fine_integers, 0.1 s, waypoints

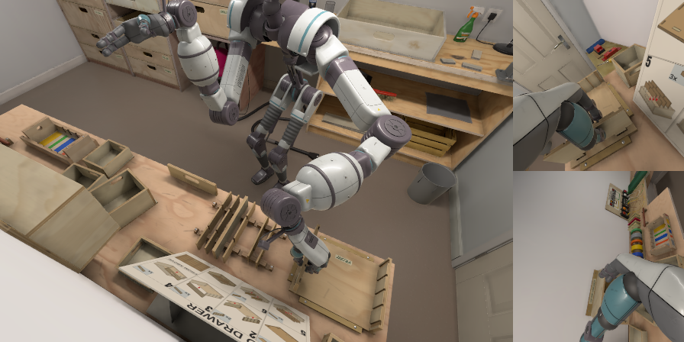R 731 -37 538, 72 69 8, 67 -67 -32, 119, tips 21 -14 152, 30 130 154, 6 130 155. L 681 696 88, -1 1 -100, 32 -95 -1, 6, tips 22 -43 153, 31 -69 155, 6 -69 155. Base. Camera 982 757 849, -46 -44 -77, -71 70 3
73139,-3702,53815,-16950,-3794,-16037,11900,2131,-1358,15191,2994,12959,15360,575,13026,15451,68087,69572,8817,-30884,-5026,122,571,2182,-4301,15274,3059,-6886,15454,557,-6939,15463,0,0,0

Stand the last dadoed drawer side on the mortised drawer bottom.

73136,-3700,53814,-16943,-3741,-16051,11900,2125,-1353,15192,2996,12955,15362,572,13023,15453,68163,69613,6984,-30866,-5069,99,0,2365,-6329,14591,2927,-5570,14932,638,-6218,15160,-12,36,2
